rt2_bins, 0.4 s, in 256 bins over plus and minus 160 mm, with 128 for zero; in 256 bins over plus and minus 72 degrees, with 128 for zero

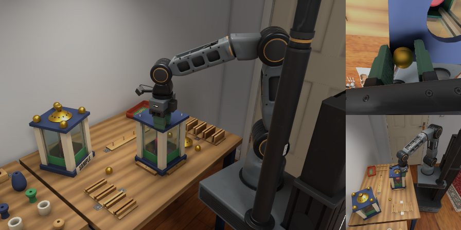R 329 246 999, 0 0 -100, 46 -89 0, 33. Base. Camera -392 776 1516, 69 -55 -48, -61 -79 2

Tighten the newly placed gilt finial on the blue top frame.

0 128 128 128 128 128 129 255 128 128 128
